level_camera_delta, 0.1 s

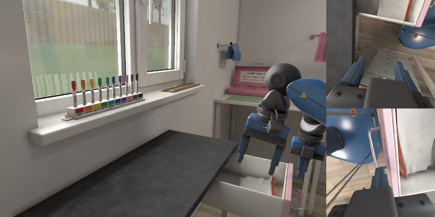R 477 397 716, -6 100 4, -87 -7 49, 0. L 244 273 548, -14 99 9, 85 17 -50, 68. Base. Camera 1163, 0 23 97, 100 0 0

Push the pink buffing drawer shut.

R499521497500500500501 L484492484501500504500 B500500500
